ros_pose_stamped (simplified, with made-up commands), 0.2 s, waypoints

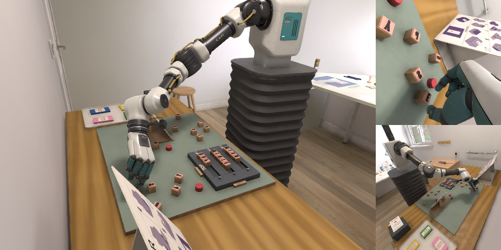R 419 -710 65, 17 -44 -88, 93 36 0, 16, tips 15 25 124, 15 69 126, 6 43 74, -10 40 66, -21 39 60. Base. Camera 1022 -719 534, -87 25 -44, 27 96 2
pose: {position: {x: 0.4191, y: -0.7095, z: 0.0646}, orientation: {x: 0.547, y: 0.801, z: -0.135, w: 0.201}}
gripper: {position: 0.0161}
thumb: {thumb_x: 0.0150, thumb_y: 0.0250, thumb_z: 0.1240}
index: {index_x: 0.0155, index_y: 0.0690, index_z: 0.1257}
middle: {middle_x: 0.0061, middle_y: 0.0433, middle_z: 0.0740}
ring: {ring_x: -0.0100, ring_y: 0.0401, ring_z: 0.0659}
little: {little_x: -0.0210, little_y: 0.0389, little_z: 0.0596}
base: {forward: 0.0000, left: 0.0000, turn_left: 0.000}

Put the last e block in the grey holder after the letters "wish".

pose: {position: {x: 0.4227, y: -0.7120, z: 0.0488}, orientation: {x: 0.547, y: 0.801, z: -0.136, w: 0.201}}
gripper: {position: 0.0146}
thumb: {thumb_x: 0.0149, thumb_y: 0.0271, thumb_z: 0.1245}
index: {index_x: 0.0154, index_y: 0.0658, index_z: 0.1257}
middle: {middle_x: 0.0061, middle_y: 0.0437, middle_z: 0.0739}
ring: {ring_x: -0.0101, ring_y: 0.0401, ring_z: 0.0657}
little: {little_x: -0.0206, little_y: 0.0389, little_z: 0.0596}
base: {forward: 0.0002, left: -0.0001, turn_left: 0.000}
